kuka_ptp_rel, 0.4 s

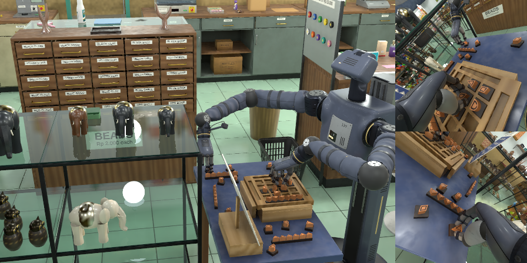R joints 80 57 -87 75 119 -63 -63, 581 -313 808, 0 0 -100, 32 95 0, 7, tips 15 33 125, 24 57 126, 6 54 126, -10 41 66, -21 39 60. L joints 92 39 -96 132 56 -61 57, 411 16 865, 2 -3 -100, -70 71 -4, 8, tips 15 -36 124, 24 -58 125, 6 -59 125, -10 -42 56, -22 -42 51. Torso joints 574. Camera 1412 1379 1828, -38 -83 -41, -91 42 0

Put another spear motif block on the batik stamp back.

R: PTP_REL {A1 0.75, A2 0.16, A3 0.34, A4 0.50, A5 -0.13, A6 -0.98, A7 0.45}
R: GRIP(0.0)
R: SET_thumb({thumb_x 1.2, thumb_y 6.2, thumb_z -2.4})
R: SET_index({index_x -0.1, index_y -2.5, index_z -0.7})
R: SET_middle({middle_x 0.1, middle_y -2.9, middle_z -1.3})
R: SET_ring({ring_x 0.1, ring_y -0.1, ring_z -4.2})
R: SET_little({little_x 0.6, little_y 0.7, little_z -4.7})
L: PTP_REL {A1 0.08, A2 0.00, A3 0.07, A4 0.03, A5 0.12, A6 -0.04, A7 0.00}
L: GRIP(0.0)
L: SET_thumb({thumb_x -0.7, thumb_y 7.7, thumb_z 2.1})
L: SET_index({index_x 1.2, index_y -4.5, index_z 0.8})
L: SET_middle({middle_x 0.2, middle_y -4.3, middle_z 1.1})
L: SET_ring({ring_x -0.3, ring_y -1.2, ring_z -0.3})
